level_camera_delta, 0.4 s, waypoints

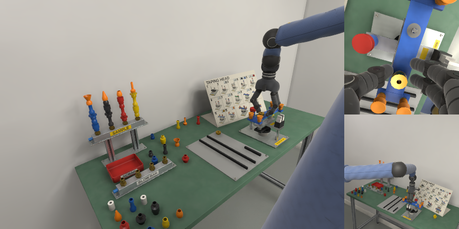R 447 482 958, 0 100 0, 75 0 -66, 28, tips 0 -26 177, 15 23 178, -15 26 178. Base. Camera 1495, -3 44 90, 100 7 0

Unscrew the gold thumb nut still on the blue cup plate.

R487499485500500500499t500500500i500501500m500498500 B500500501
